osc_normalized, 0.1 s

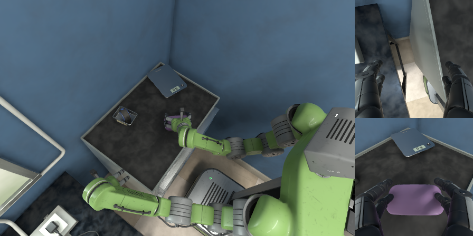R 529 -75 77, 50 -54 -68, -73 -68 0, 88, tips 18 -53 147, 18 51 147, -18 55 146, -18 -55 146. L 570 373 64, 20 -15 -97, -25 -96 9, 126, tips 18 74 147, 18 -74 147, -18 -74 147, -18 74 147. Camera 337 379 969, 18 -44 -88, -82 -56 11

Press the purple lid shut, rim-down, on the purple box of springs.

[-0.002, -0.001, 0.002, 0.000, 0.000, 0.000, -0.41, 0.000, 0.000, 0.000, 0.000, 0.000, 0.000, 0.000, 0.000, 0.000, 0.000, 0.000, 0.000, 0.000, -0.001, 0.002, 0.000, 0.000, 0.000, -1.00, 0.000, 0.000, 0.000, 0.000, 0.000, 0.000, 0.000, 0.000, 0.000, 0.000, 0.000, 0.000]
